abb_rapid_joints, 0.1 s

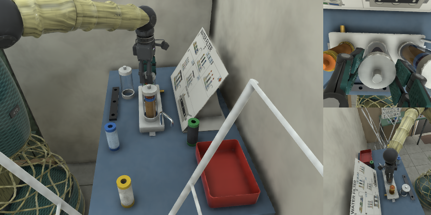R joints 132 5 56 87 -43 -71 66, 718 157 176, 0 0 -100, -8 -100 0, 55. Torso joints 439. Camera 870 -714 721, -9 77 -63, 100 9 -3
MoveAbsJ [132.3,4.5,56.2,86.9,-43.4,-70.8,65.7], vmax, fine, tool0;
g_MoveTo 55.4;
Set_torso [438.9];

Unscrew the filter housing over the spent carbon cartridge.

MoveAbsJ [128.4,7.0,61.6,86.9,-48.7,-74.0,40.1], vmax, fine, tool0;
g_MoveTo 42.6;
